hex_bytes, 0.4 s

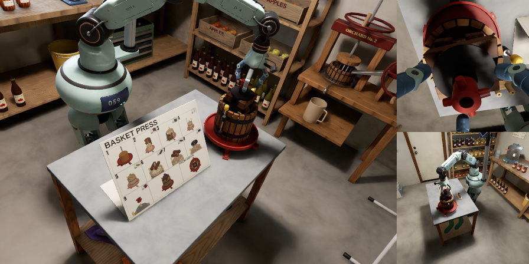R 293 573 983, -4 100 1, -99 -3 -16, 85, tips 0 -51 147, 44 25 147, -44 25 147. Base. Camera 1634, 10 66 74, 99 -15 0

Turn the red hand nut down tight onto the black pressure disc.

7E983A8268F88177FD653800800800800800800800800800800800800
